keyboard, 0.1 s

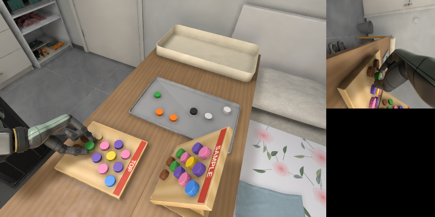R -225 526 282, 75 66 -11, 17 -3 98, 15, tips 20 32 149, 20 79 151, 8 54 77, -14 52 68. Base. Camera 574, 4 76 65, 100 -5 0

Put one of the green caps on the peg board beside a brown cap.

> f3
